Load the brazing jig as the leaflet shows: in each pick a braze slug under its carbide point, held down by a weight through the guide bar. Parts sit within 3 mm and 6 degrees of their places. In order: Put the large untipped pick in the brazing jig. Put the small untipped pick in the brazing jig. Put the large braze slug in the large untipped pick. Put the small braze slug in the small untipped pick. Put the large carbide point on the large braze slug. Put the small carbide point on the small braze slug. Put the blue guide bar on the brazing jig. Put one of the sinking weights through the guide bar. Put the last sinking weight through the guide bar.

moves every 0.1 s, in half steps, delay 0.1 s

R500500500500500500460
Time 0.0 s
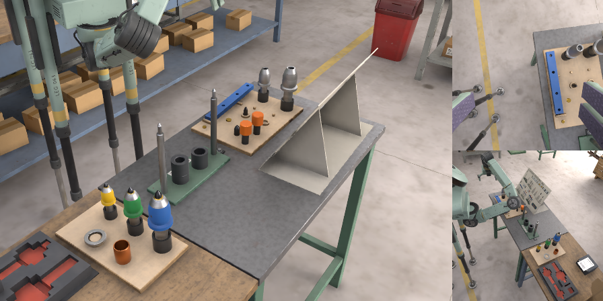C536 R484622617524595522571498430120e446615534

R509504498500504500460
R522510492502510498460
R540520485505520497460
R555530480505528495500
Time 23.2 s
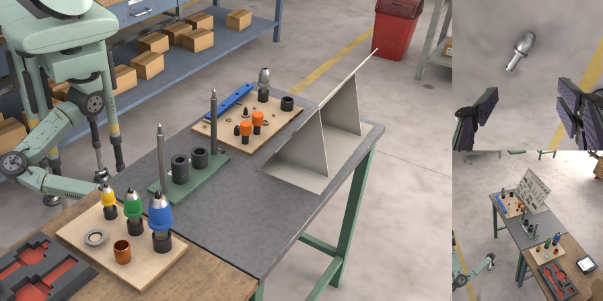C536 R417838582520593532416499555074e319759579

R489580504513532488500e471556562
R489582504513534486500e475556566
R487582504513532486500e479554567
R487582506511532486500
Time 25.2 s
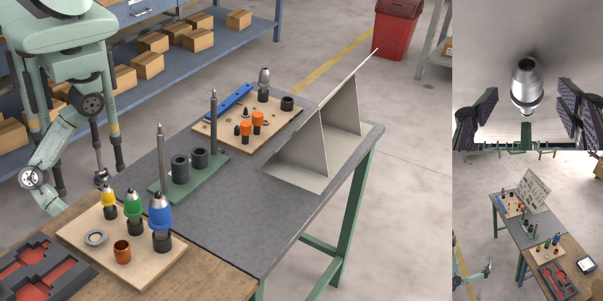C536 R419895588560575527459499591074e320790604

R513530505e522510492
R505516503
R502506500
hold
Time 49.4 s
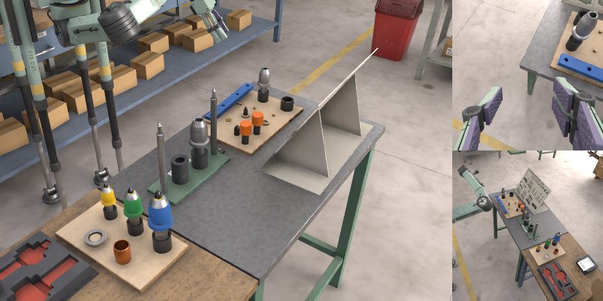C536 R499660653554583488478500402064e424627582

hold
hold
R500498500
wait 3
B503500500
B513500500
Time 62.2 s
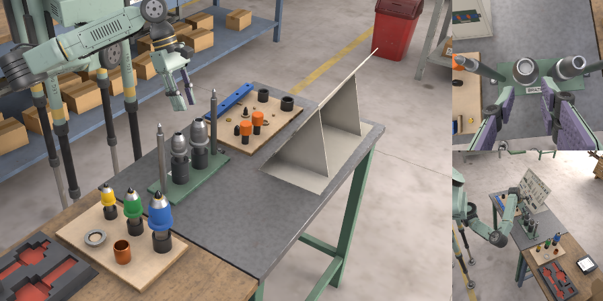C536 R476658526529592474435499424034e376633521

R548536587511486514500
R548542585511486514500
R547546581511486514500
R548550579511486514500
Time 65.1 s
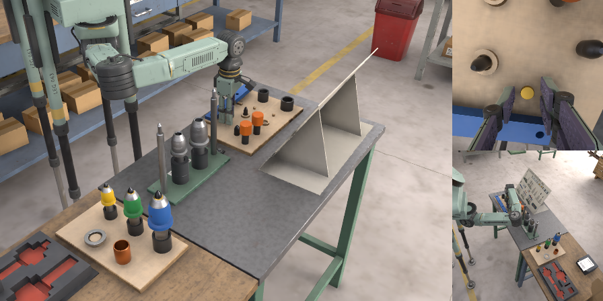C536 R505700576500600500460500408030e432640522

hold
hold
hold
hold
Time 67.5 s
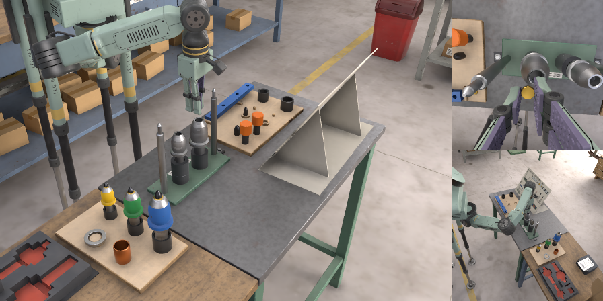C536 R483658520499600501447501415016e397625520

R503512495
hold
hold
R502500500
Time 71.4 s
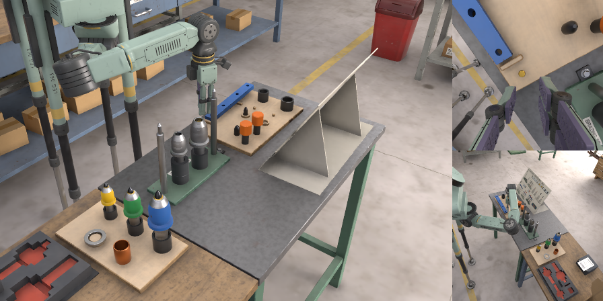C536 R486684563499600500544500410029e409635517

R500532508500484498500
R499516504
R500504500500498500500
R500500500
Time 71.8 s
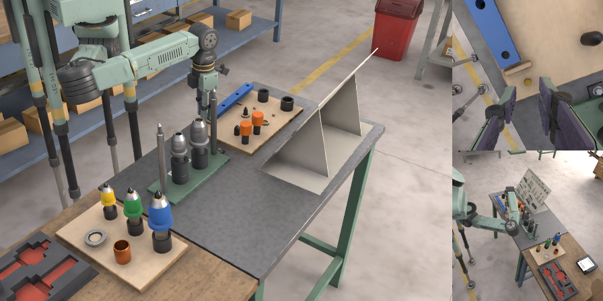C536 R486690565500600500553500415029e410640516

hold
R500502500
R500512500
R500526500
R500536498
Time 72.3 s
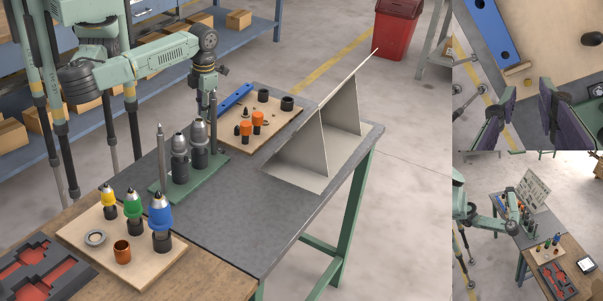C536 R486691565500600500553500415029e410640516

R500540498
R500534500
R500522500
R500510500
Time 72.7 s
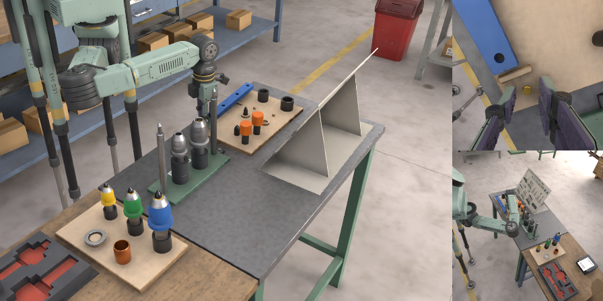C536 R486699565500600500553500415029e410644516

hold
hold
R500500500500500500471
hold
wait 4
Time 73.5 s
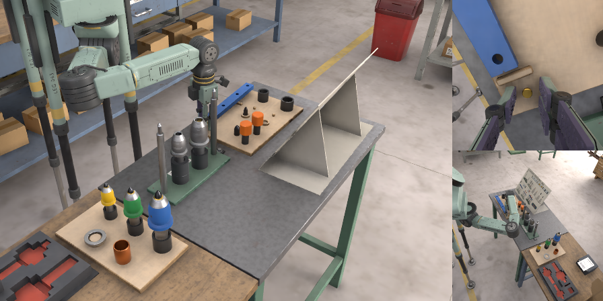C536 R486700564500600500553500415029e410645516

hold
hold
hold
hold
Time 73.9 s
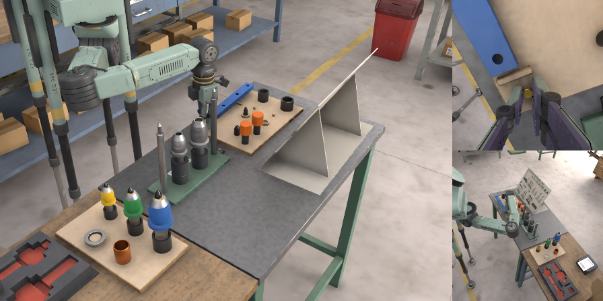C536 R486700564500600500553500415012e410645516

hold
hold
hold
hold
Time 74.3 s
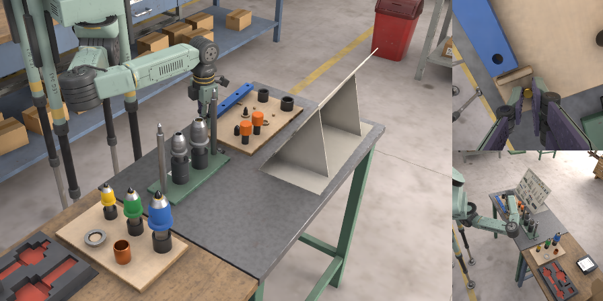C536 R486700564500600500553500415011e410645516

R500488500
R498474498500502500500
R494464487500508500500
R491458476500514500500
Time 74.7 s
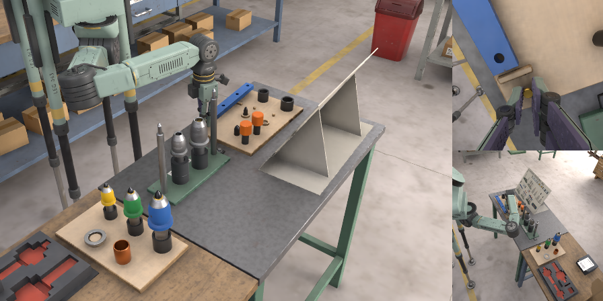C536 R486697564500600500553500415011e410643516

R485440460500524500500
R479424451500530500500
R475412442500534500500e455462509
R475410440500534502500e459462510
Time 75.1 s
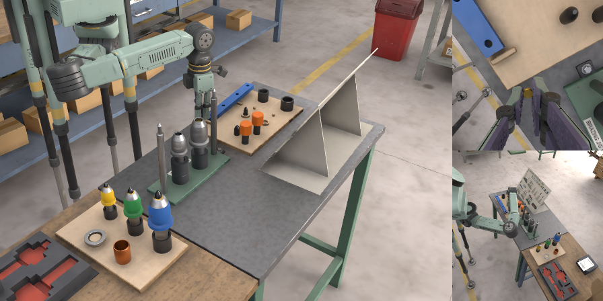C536 R483685557501600500538500408011e402637517

R476414436500536502500
R477420430500536502500
R477430420500536500500
R479446410500534500500
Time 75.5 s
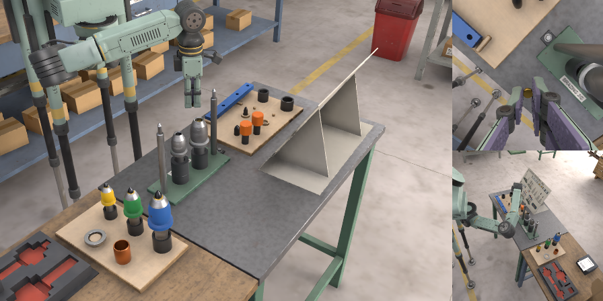C536 R477666543500600500513500401011e394629519

R481462398500536502500
R485478393500536502500
R487494391498536500500
R489504392498534500500
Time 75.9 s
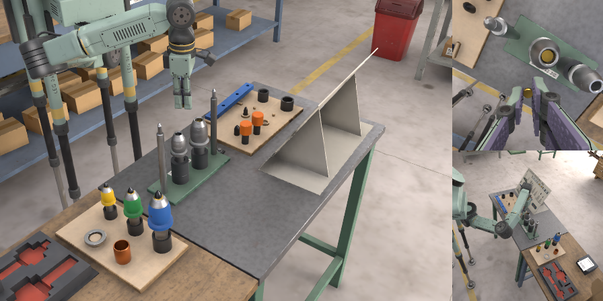C536 R474657522500600501487501401011e389625521

R492510409498528500500
R494514427498522502500
R498516459496514501500
R500516480
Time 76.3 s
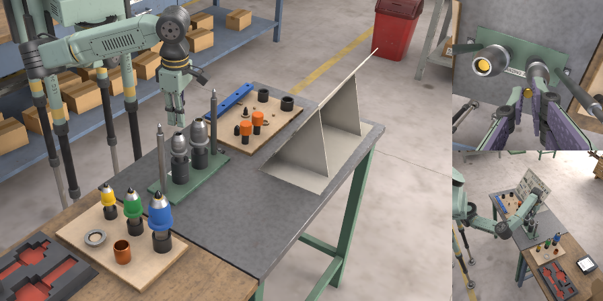C536 R472658503500600501466501406011e388626521

R501512494
R500506500500500500500
hold
R500500500
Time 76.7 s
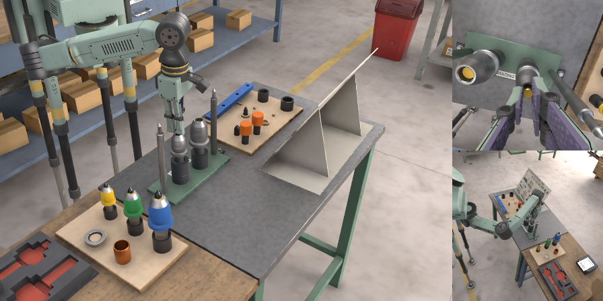C536 R472661500500600500463500407011e388627521

hold
R500504500
R500508500
R500508500
R500506500
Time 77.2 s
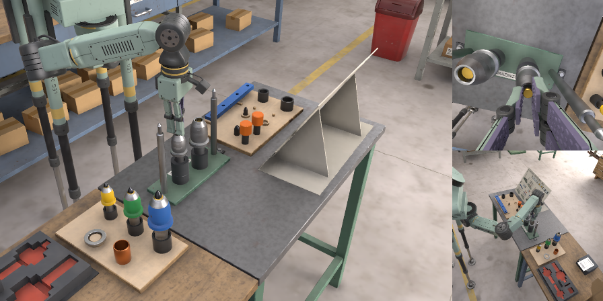C536 R471661500499600500463500407011e388627520

R500504500
hold
hold
R500500500500500500510
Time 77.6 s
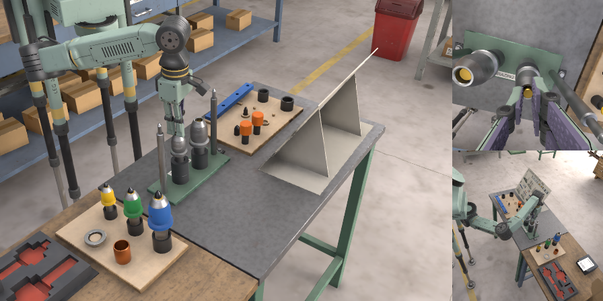C536 R472662500499600500463500407011e388628520

hold
hold
hold
hold
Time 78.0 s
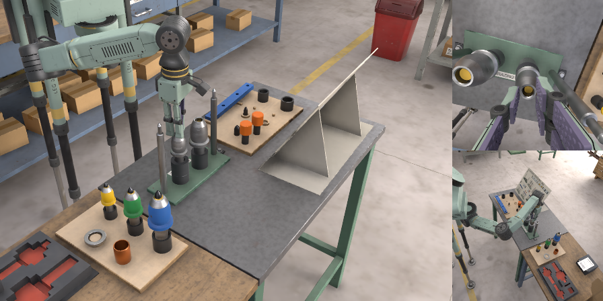C536 R472662500499600500463500407021e388628520

hold
R501490504
R504482511498502498500
R510482533497506493500
R515486556496508489500
R523486582493510484500
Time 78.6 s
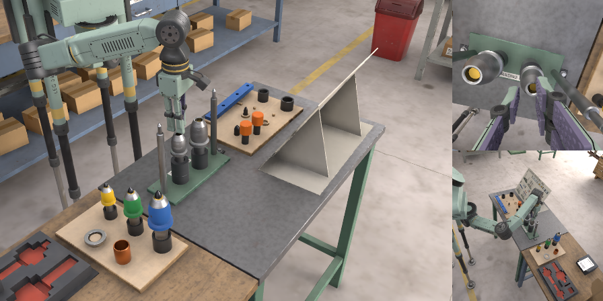C536 R472660503502600499461500408021e387626521

R527488601491514482517
R529492610492516480500e484490507
R530498606492516480500e493488507
R536510605490516480500e505482507
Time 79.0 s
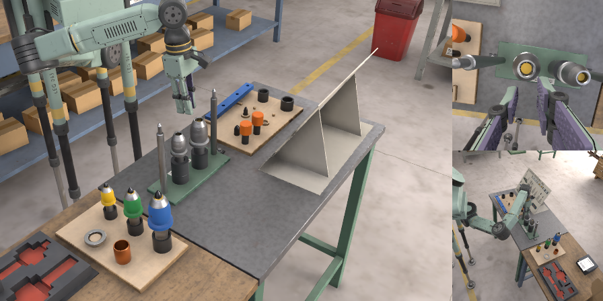C536 R478657523514599492453499412027e383624523

R541522602489516482500e527496495
R553534592489514482500e554510486
R566546578489514482500e577522481
R576554568487516481500e595520484
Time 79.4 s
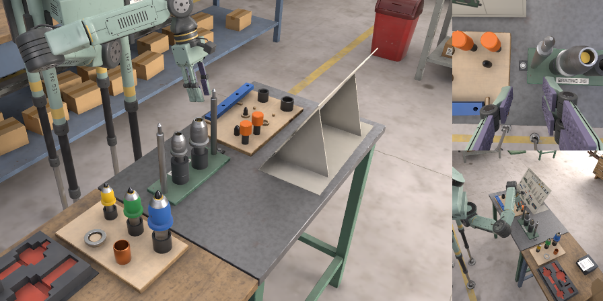C536 R486661544526595481443499418038e389622522

R580556561487516481500e602512492
R571562545487514483500e599528493
R559568530487514483500e586532497
R540560512490510488500e555524499
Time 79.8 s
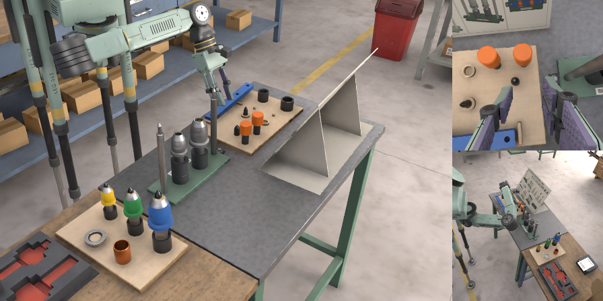C536 R502673557534589469434499425038e410626520

R522542500493506493500
R509522496
R502508498
hold
